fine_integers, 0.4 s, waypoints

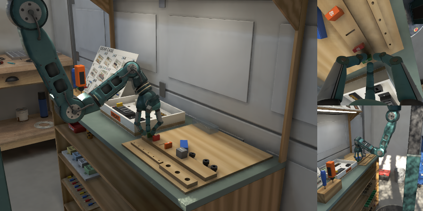R 457 -75 893, -1 0 -100, -50 86 0, 18, tips 0 -18 152, 15 9 152, -15 9 152. Base. Camera -148 -1057 1389, 52 79 -32, 83 -56 -1
45723,-7487,89284,8192,-30257,40,1811,0,-1757,15196,1507,870,15230,-1479,854,15224,0,0,0

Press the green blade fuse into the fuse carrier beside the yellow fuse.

45680,-7436,88617,8196,-30276,53,531,0,-1211,15196,969,590,15230,-944,576,15226,1,0,2
